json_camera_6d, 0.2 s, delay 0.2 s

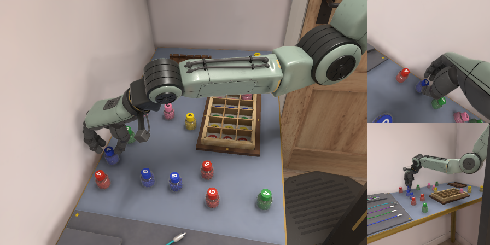R -188 61 692, -11 67 74, -97 -22 6, 26, tips 19 33 149, 31 78 150, 8 79 150, -13 49 79. Base. Camera 574, -8 -70 -71
{"arm": {"position": [-0.188, 0.061, 0.692], "rotation": [-0.203, 0.711, -0.673, -0.973, -0.223, 0.058], "gripper": 0.026, "thumb": [0.019, 0.033, 0.149], "index": [0.031, 0.078, 0.150], "middle": [0.008, 0.079, 0.150], "ring": [-0.013, 0.049, 0.079]}, "base": [0.000, 0.000, 0.000]}

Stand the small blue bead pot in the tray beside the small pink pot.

{"arm": {"position": [-0.188, 0.065, 0.696], "rotation": [-0.203, 0.710, -0.674, -0.973, -0.223, 0.058], "gripper": 0.025, "thumb": [0.020, 0.035, 0.149], "index": [0.031, 0.076, 0.150], "middle": [0.008, 0.077, 0.150], "ring": [-0.013, 0.049, 0.079]}, "base": [0.000, 0.000, 0.000]}
